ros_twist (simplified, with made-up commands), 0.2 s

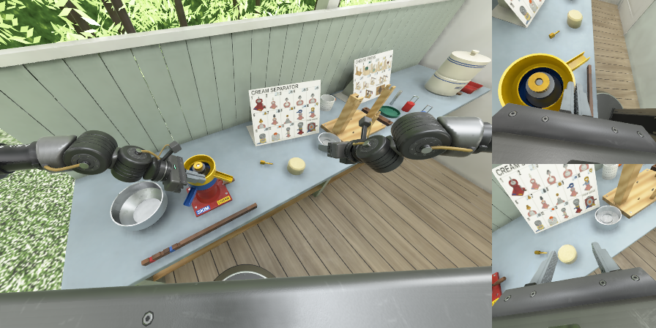R 544 -342 1007, 76 3 -64, 3 -100 0, 66. L 446 138 970, 21 -68 -70, -95 -31 1, 4. Base. Camera 126 -3 1448, 62 -3 -78, -4 -100 0

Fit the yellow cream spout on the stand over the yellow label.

right_twist: {linear: {x: 0.000, y: 0.000, z: 0.000}, angular: {x: 0.00, y: 0.00, z: 0.00}}
right_gripper: {position: 0.066}
left_twist: {linear: {x: 0.000, y: 0.002, z: -0.001}, angular: {x: 0.00, y: 0.00, z: 0.02}}
left_gripper: {position: 0.000}
cmd_vel: {linear: {x: 0.000, y: 0.000}, angular: {z: 0.00}}
